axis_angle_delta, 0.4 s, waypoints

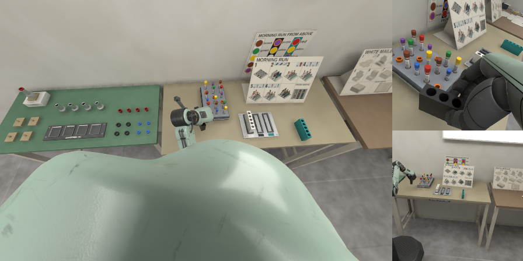R 475 189 155, 23 25 -94, 71 -71 -2, 18, tips 20 36 148, 31 73 150, 8 73 150, -14 50 68. Base. Camera 86 27 853, 39 19 -90, 44 -90 0

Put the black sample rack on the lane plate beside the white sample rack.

position: 5.1 -8.5 1.3; rotation: -0.11 -0.09 -0.99 3.9; gripper: 0.4; thumb: 0.3 3.0 -1.1; index: -0.2 -1.4 -0.5; middle: -0.1 -1.4 -0.7; ring: 0.0 0.0 0.0
